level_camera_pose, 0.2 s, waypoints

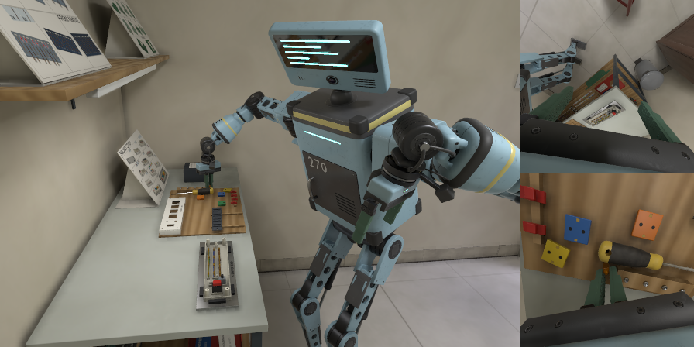R -244 675 1616, 0 100 -1, -83 0 -55, 9. L 242 352 639, -17 97 19, -74 0 -67, 110. Base. Camera 715, 1 35 94, 100 -2 0
R439669654500600499417500445009 L560588410483597519426500433110 B500500500

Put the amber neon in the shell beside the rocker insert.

R439664654500600499417500445000
